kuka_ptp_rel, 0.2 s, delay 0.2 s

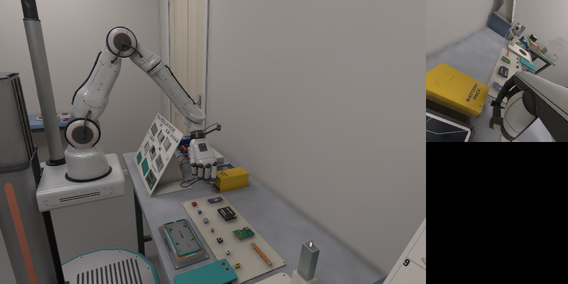R joints 2 21 121 -61 57 115, 528 -130 49, 6 8 -100, -12 -99 -8, 0, tips 24 53 153, 26 81 156, 9 64 89, -14 60 80, -31 60 72. Torso joints 490. Base. Camera 96 -1029 590, 42 84 -33, 90 -44 4

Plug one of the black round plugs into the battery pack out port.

PTP_REL {A1 0.02, A2 0.25, A3 -0.04, A4 -0.10, A5 -0.18, A6 0.26}
